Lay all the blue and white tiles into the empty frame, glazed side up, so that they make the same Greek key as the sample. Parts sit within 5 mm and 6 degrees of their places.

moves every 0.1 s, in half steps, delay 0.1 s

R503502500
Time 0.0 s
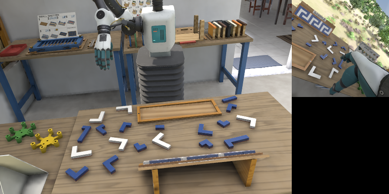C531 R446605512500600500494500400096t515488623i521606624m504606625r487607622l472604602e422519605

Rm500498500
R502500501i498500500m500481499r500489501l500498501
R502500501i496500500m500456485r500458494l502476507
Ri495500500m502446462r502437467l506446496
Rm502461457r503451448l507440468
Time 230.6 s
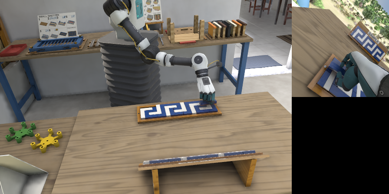C531 R568665497500600500516500401008t518530607i518562608m507545563r490542556l478541551e497620567

hold
hold
R472496505
R440492509500502500500
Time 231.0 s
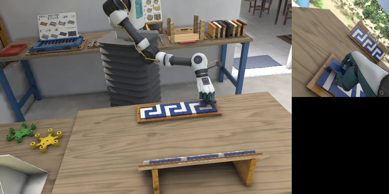C531 R567665497500600500516500401008t518530607i518562608m507545563r490542556l478541551e497620567

R403494512
R379496515500502500500
R367500518500504500500
R368500516
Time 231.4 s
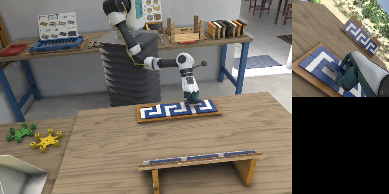C531 R545664500501600500515500401008t518530607i518562608m507545563r490542556l478541551e480629570

R368502516502502501500
R368504516500504503500
R368506516
R368506516500504500500
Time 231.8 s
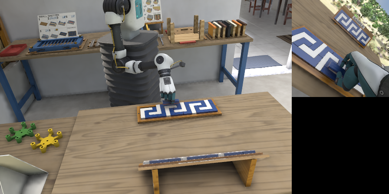C531 R516664503500600500512500401008t518530607i518562608m507545563r490542556l478541551e452635572

R383508513
R400510512
R431512510502502501500
R458514506
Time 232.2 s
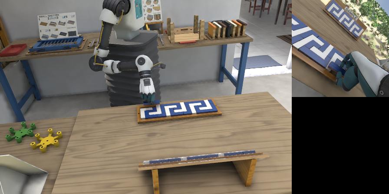C531 R494665505501600500511499401008t518530607i518562608m507545563r490542556l478541551e420628567

R482510503
hold
R502502501
hold
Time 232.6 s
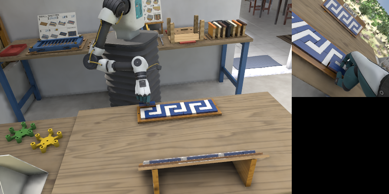C531 R488667506500600500510500401008t518530607i518562608m507545563r490542556l478541551e412623565

hold
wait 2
R502502501508502497500
R500502500517502496500
R501502498513502498500
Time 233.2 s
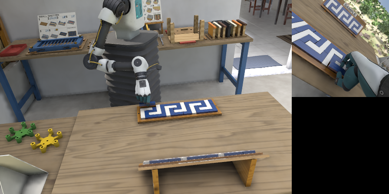C531 R488667506501600503509503400008t518530607i518562608m507545563r490542556l478541551e412623564

R503504500504500498500
R502506501
R502508501
R502510501
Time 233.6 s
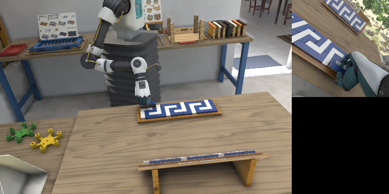C531 R488668506503600508509508401008t518530607i518562608m507545563r490542556l478541551e410620560

R502512501
R504510498
R507506495t499512493r500501500
R505506497
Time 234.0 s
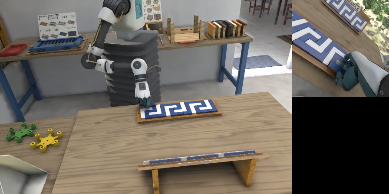C531 R488670506503600508509508401008t518530607i518562608m507545563r490542556l478541551e411621561

R501508498
hold
hold
R503502500
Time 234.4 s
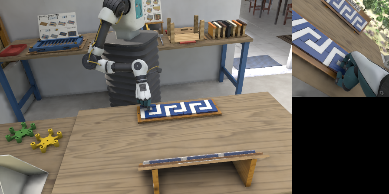C531 R489671505503600508509508401008t517530607i518562608m507545563r490543556l478541551e412622561

hold
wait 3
R503500500
R504500498
hold
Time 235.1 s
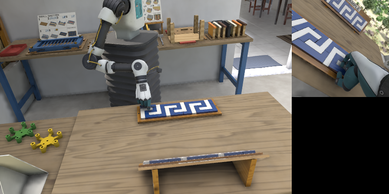C531 R489671505503600508509508401008t517530607i518562608m507545563r490543556l478541551e412622561

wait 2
Rt500506497i501494497
Rt500501500i500499500
Rt500498500i500502500
Rt500495501i500505500
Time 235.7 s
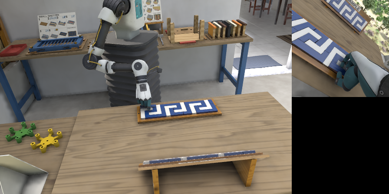C531 R489671505503600508509508401008t517530607i518562608m507545563r490543556l478541551e412622561

R503502500t499489499i499511499m500499503r500499502l500499501
Rt499491499i498511499m500499507r500499504l501498505
Rm500498507l500499504
Ri500502500m500500506r500499506l500499503
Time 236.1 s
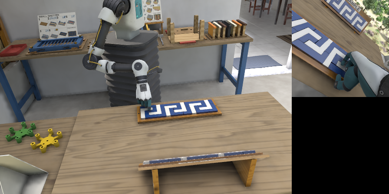C531 R490671505503600508509508401020t517522607i517570608m507544564r490542557l478541551e413622561

R500492503m500500505l500500503
R500476503r500499505
R508464488r500500502l500501503
R520460464497500500500r500500502l501500502
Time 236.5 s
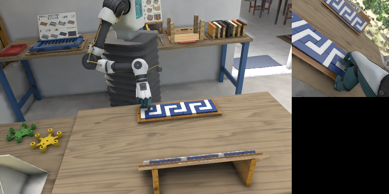C531 R489669505503600508509508401025t516519606i517574608m507543573r490540564l478539557e412621559

R536464436495500503500
R550470408493500505500
R555474399492500503500l500499501
R551474407492500501500
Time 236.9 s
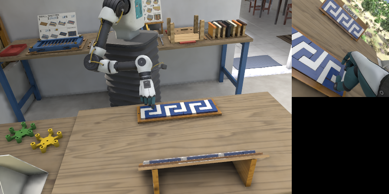C531 R496661491501600505509505401025t516519606i517574608m507543574r490540566l479540559e420620548

R541474427493500502500
R527474452
R515482476497500500500
R505492491
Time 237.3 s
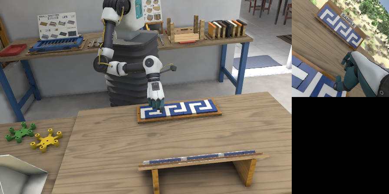C531 R505655475500600501509501400025t516519606i517574608m507543574r490540566l478539560e434620540

hold
hold
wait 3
R502502504
hold
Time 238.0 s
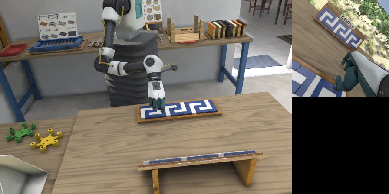C531 R505654473500600500509500400025t516519606i517574608m507543574r490540566l478539560e434620539

hold
hold
hold
hold
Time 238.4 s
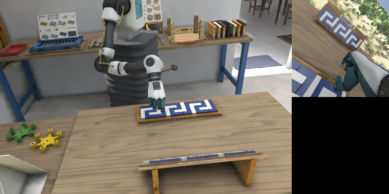C531 R506654474500600500509500400025t516519606i517574608m507543574r490540566l478539560e435620540

hold
hold
hold
hold
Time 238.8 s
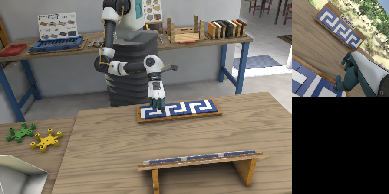C531 R506654474500600500509500400025t516519606i517574608m507543574r490540566l478539560e435620540

done
